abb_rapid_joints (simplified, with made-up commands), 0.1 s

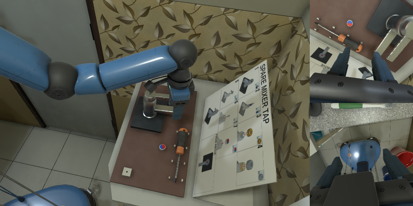R joints -20 9 105 0 -113 20, 454 -81 141, 0 0 -100, 0 -100 0, 94. L joints 19 33 73 3 -105 -2, 595 383 166, 1 -6 -100, -28 96 -6, 50. Torso joints 803. Base. Camera 583 -70 786, -7 60 -80, 99 16 3
T_ROB_R: MoveAbsJ [-19.8,8.6,104.6,0.0,-113.2,19.8], v10, fine, tool0;
T_ROB_R: g_MoveTo 94.0;
T_ROB_L: MoveAbsJ [19.4,32.6,72.6,3.5,-105.4,-2.0], v10, fine, tool0;
T_ROB_L: g_MoveTo 49.7;
Set_torso [803.2];
Set_base [0.0,0.0,0.0];

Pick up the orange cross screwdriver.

T_ROB_L: MoveAbsJ [17.9,32.9,69.3,3.6,-100.6,24.3], v150, fine, tool0;
